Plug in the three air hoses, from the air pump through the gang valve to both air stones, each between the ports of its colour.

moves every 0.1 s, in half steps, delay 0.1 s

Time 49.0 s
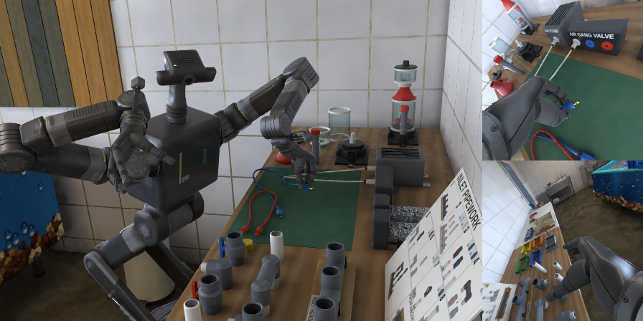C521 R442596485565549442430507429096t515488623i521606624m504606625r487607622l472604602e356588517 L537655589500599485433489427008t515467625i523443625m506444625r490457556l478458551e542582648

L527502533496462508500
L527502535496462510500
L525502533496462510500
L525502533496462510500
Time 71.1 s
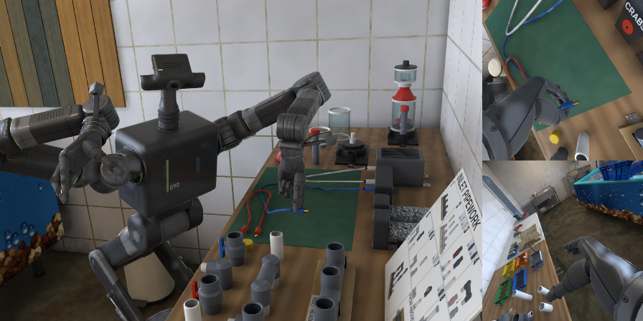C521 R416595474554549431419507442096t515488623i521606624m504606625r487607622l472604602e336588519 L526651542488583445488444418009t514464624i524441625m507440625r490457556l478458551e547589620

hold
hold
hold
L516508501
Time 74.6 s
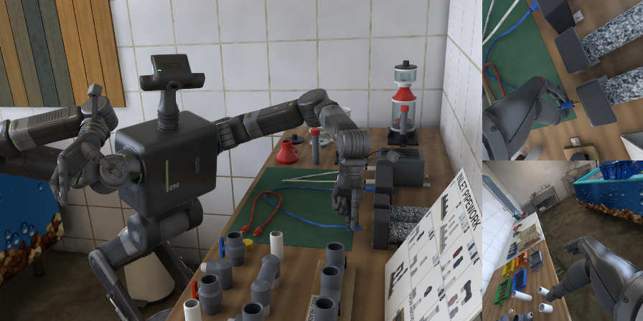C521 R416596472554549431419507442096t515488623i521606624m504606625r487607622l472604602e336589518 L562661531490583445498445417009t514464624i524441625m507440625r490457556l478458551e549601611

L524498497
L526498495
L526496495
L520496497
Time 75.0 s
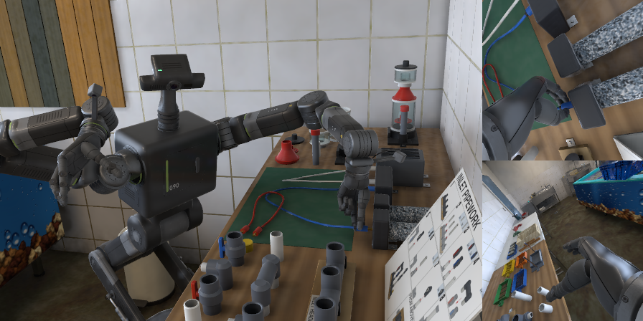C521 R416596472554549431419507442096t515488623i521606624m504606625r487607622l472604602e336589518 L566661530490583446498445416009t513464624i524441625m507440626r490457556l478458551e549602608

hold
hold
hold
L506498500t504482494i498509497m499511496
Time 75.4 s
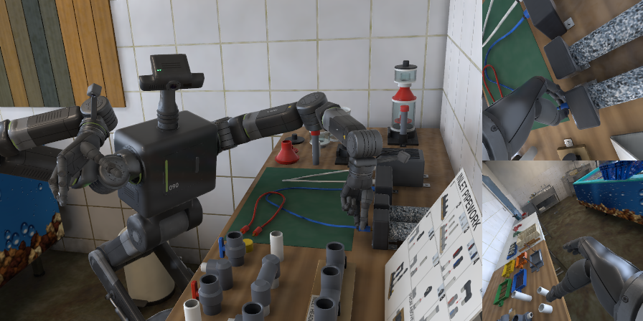C521 R416596473554549431419507442096t515488623i521606624m504606625r487607622l472604602e336589519 L568661529490583446498445416009t513463624i524440625m506439626r490457556l478458551e548603607

L502498502t501494498i500503499m500504499
L498498502498502498500t500501500i500499500m500499500
L496500504498504496500t500501500i500499500
L490502506496510494500t500502500i500498500m500498500
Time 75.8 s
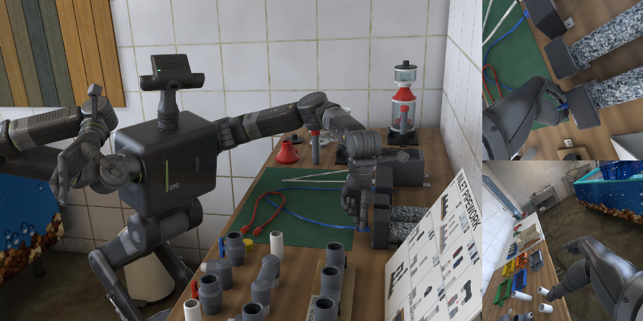C521 R416596472554549431419507442096t515488623i521606624m504606625r487607622l472604602e336589519 L567661529490583445497445417011t513465624i524439626m506437626r490457556l478458551e548602608

L484502507496516490500t500502500i500498500m500498500
L478502509496520490500
L482500509496518490500m500499500
L488500506498510494500t501502500m500501500r500501502l500501502
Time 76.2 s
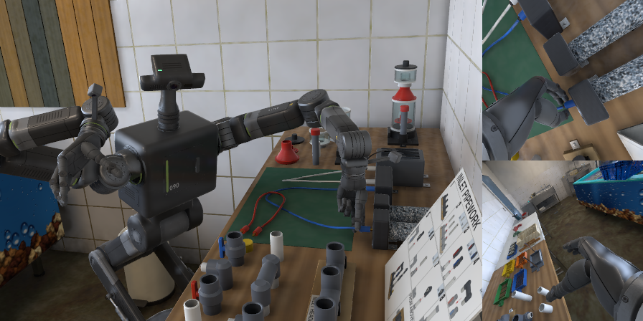C521 R416596473554549431419507442096t515488623i521606624m504606625r487607622l472604602e336589518 L564662530489582444483443419016t512467624i524437626m506435626r490457556l478458551e550601612

L496498504t502502500m500501499r500501504l500501503
Lr500503505l501503504
Lr500501506l501501505
hold
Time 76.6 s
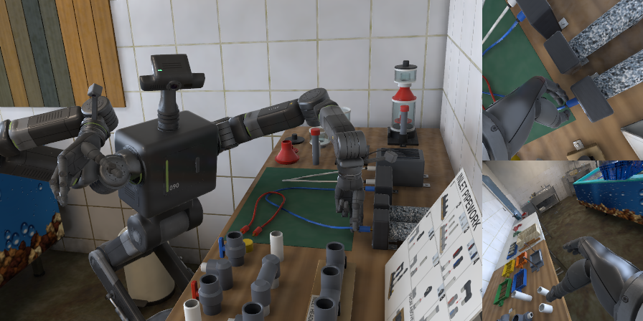C521 R416596472554549431419507442096t515488623i521606624m504606625r487607622l472604602e336589518 L563662530489583445481444420017t514469624i524437626m506436625r490460560l478461554e550601612

Lr500500504l500500503
hold
Lt501501501r500500502l500500502
hold
Lr500500501
hold
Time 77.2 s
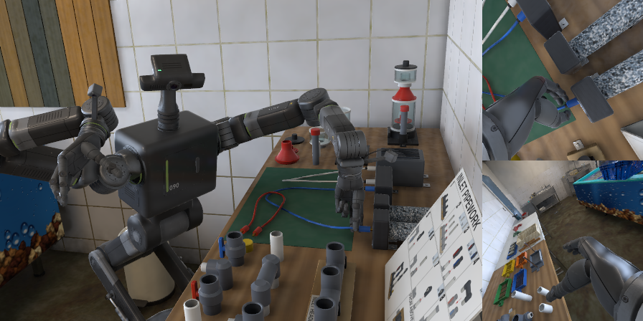C521 R416596472554549431419507442096t515488623i521606624m504606625r487607622l472604602e336589518 L563662530489583445481444420018t515470625i524437626m506436625r490460566l478461559e550601612

L500496504
hold
L502498504t500494500i500506500m500505500
L502500504
L504500506t500494500i500506500m500505500
Lt500494499i500501499m500505500
L504498502t500499499m500505500
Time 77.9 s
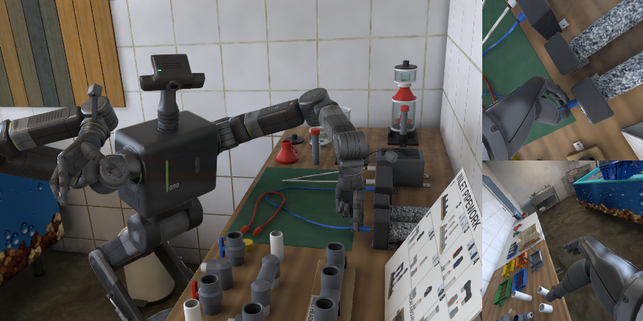C521 R416596472554549431419507442096t515488623i521606624m504606625r487607622l472604602e336589519 L564662531489583445482444420008t515465625i524441626m506442625r490460566l478461559e550601613

Lm500505500
Lm500506500
Lm500506499
Lt501499500m500507499
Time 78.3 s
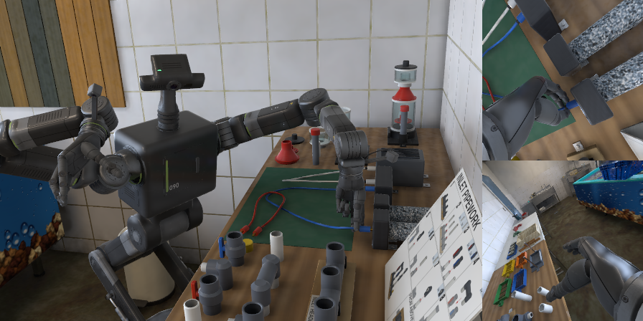C521 R416596473554549431419507442096t515488623i521606624m504606625r487607622l472604602e336589519 L564662531489583445481444420008t514466624i524441625m506445626r490460566l478461559e550601613

Lm500505499
Lt501488497i499504499m499507497r500500499l501500499
Lt503476491i498510497m499512493r500500497l501500498
Lt504467486i497514495m498516490l501500497
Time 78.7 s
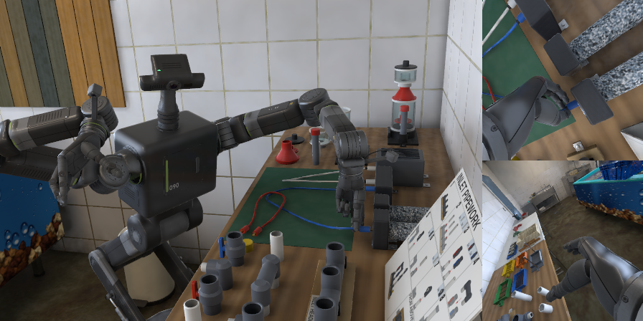C521 R416596473554549431419507442096t515488623i521606624m504606625r487607622l472604602e336589519 L564662531489583445481444420007t515467625i524441625m507448627r490460566l478461559e550601613

L502498502r500500497
Li498512495r500500497l501500498
Li498513495r500500497l500500498
L504498502m498516491r500500497l500500498
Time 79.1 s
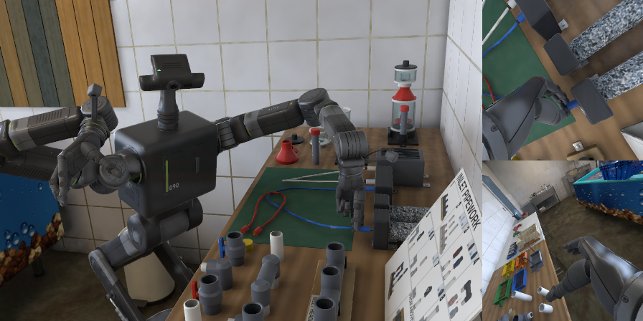C521 R416596473554549431419507442096t515488623i521606624m504606625r487607622l472604602e336589518 L564662531489583445481444420003t515465624i523444625m507448626r490460562l479460556e550601613

L508496500t504469486r500500497l500500498
L512496500m498517490l500499498
L516496499r500499498l500499498
L522496497r500499498l500499498
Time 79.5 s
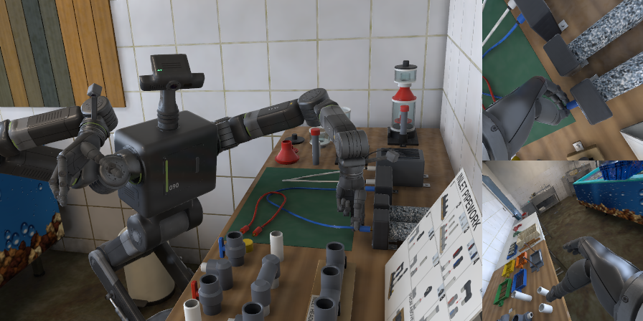C521 R416596473554549431419507442096t515488623i521606624m504606625r487607622l472604602e336589518 L564661531489583445481444419003t514464624i524444625m506448626r490460559l479460554e550601613

L526498497
L528498497r499499499l500499499
L530500497l500499499
L532500497r499499499
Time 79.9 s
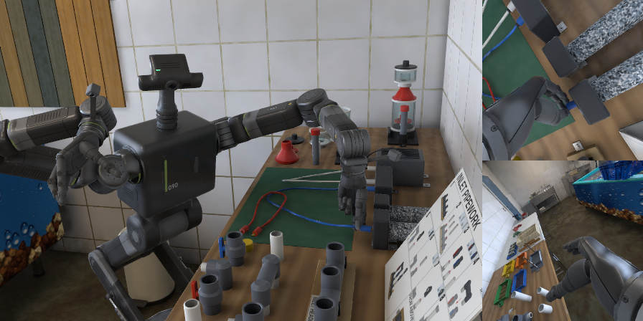C521 R415596473554548431419508442096t515488623i521606624m504606625r487607622l472604602e336588519 L565661531488583445481444420003t514464624i524444625m506448626r490459557l478459552e550601612

L528500499
hold
Lr500498499
hold
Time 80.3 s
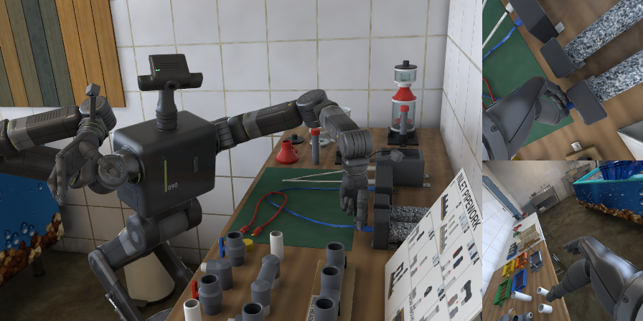C521 R415596473554548431419508442096t515488623i521606624m504606625r487607622l472604602e336588519 L566661530487583445481444420003t514464624i524444625m506449626r490458556l478458551e550602611

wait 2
L516500501
L506500502
L498500504
L492500506m498516491
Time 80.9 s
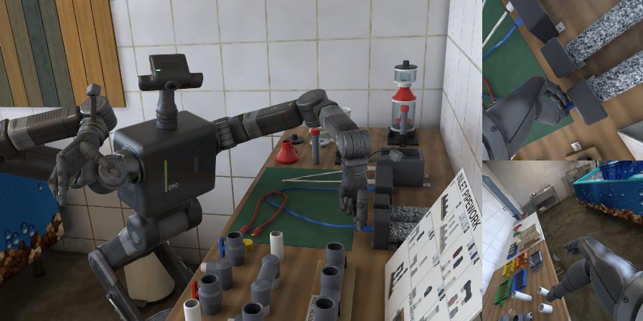C521 R416596473554549431419507442096t515488623i521606624m504606625r487607622l472604602e336588519 L566661531488583445481444420003t514465624i524444625m506448626r490457556l478458551e550601612

Lt503478491i498507497m499509494r500501502l500501501
Lt501495498i499497500m500495498r500502506l501501503
L498498502t500507500i501490501m499486499r500501506l501503506
L500498504t500510500i500489501m500485499r500502508l501502507
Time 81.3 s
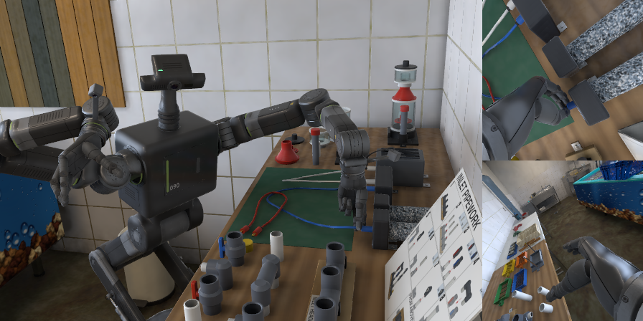C521 R416596472554549431419507442096t515488623i521606624m504606625r487607622l472604602e336589518 L565661531489582444481443420005t515465624i523443625m507447626r490458558l478459552e550601613

L498488514t500511500i500491500m500487500r500501505
L491474522t500506500i500496500m500495500
L481462527t500501500i500499500r500500502l500500501
L469458529500502498500i500501500m500501500r500500501l500500501e497470526
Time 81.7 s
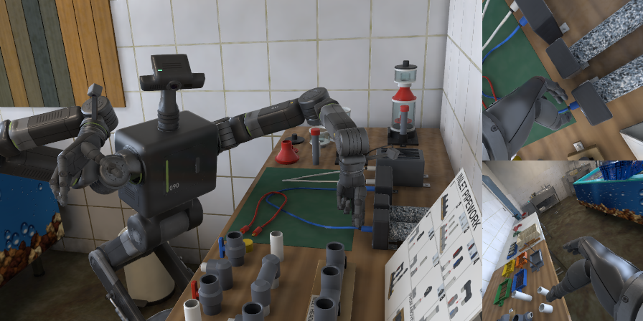C521 R416596472554549431419507442096t515488623i521606624m504606625r487607622l472604602e336589518 L565659533489583445482444420028t515475624i524432625m507431625r490460565l479461559e550600615

L451456528502506496500i500501500e493464526
L435456524502512492500e489460524
L437466520502520486500
L447484518505528480500
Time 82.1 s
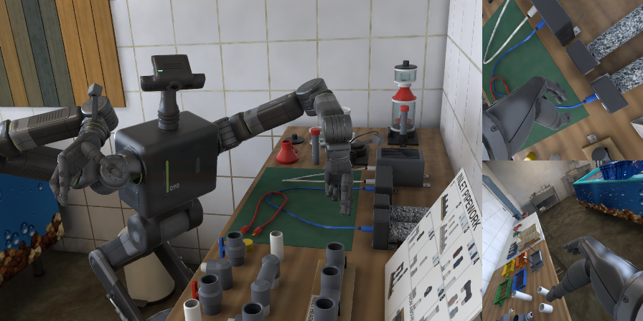C521 R416596472554549431419507442096t515488623i521606624m504606625r487607622l472604602e336589519 L556651538490583446476445420026t515474624i524433625m507432625r490460566l478461560e549593620

L458494515507532478500
L460496513507532478500
L462496515507532478500
L462496515507534480500
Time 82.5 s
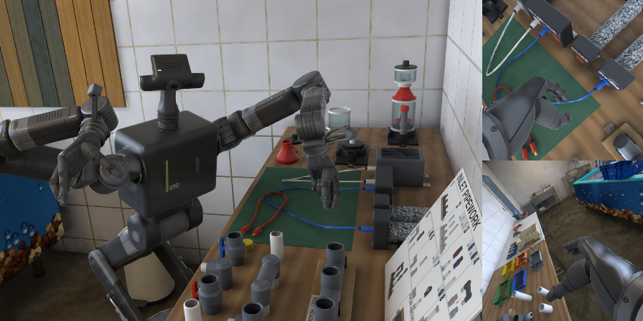C521 R416596473554549431419507442096t515488623i521606624m504606625r487607622l472604602e336589519 L546649541491587451453453425026t515474624i524433625m507432625r490460566l478461560e547588622

L460496515507534480500
L460496515507534480500
L460496515507532480500
L462496513509534482500
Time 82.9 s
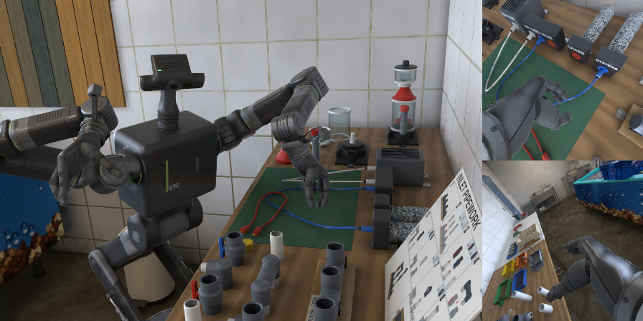C521 R416596473554549431419507442096t515488623i521606624m504606625r487607622l472604602e336589519 L538649543493590456431464437026t515474624i524433625m507432625r490460566l478461560e545585622

L462496513509534482500
L462496515509534482500e486478498
L462498515507534484500e484478497
L462498515509536484500
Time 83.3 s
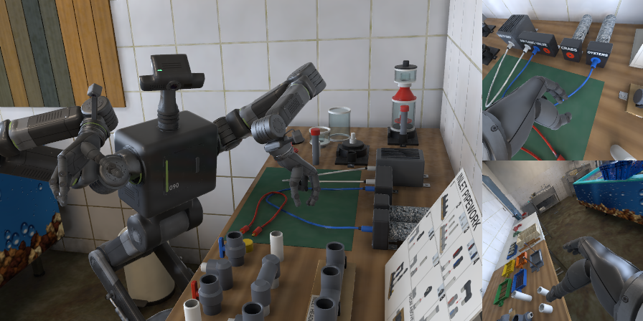C521 R416596473554549431419507442096t515488623i521606624m504606625r487607622l472604602e336589519 L530648546496593463414477453026t515474624i524433625m507432625r490460566l478461560e543581621

L462500515509536484500
L462500513509536484500
L462502513508534486500
L464504513508534486500
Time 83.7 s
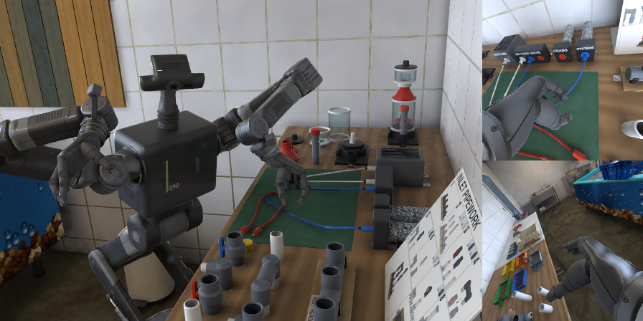C521 R416596473554549431419507442096t515488623i521606624m504606625r487607622l472604602e336589519 L522649549498595470403491478026t515474624i524433625m507432625r490460566l478461560e540578619

L466504515508536488500
L464506515508538488500
L464506513510536488500
L464508513510536488500
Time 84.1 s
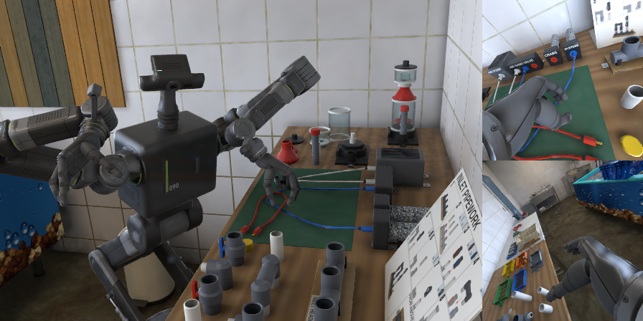C521 R416596473554549431419507442096t515488623i521606624m504606625r487607622l472604602e336589519 L515650551500597475400499499026t515474624i524433625m507432625r490460566l478461560e539576619

L464508513510536490500e488488492
L464508513510536490500
L466508513510536490500
L468508513508534492500
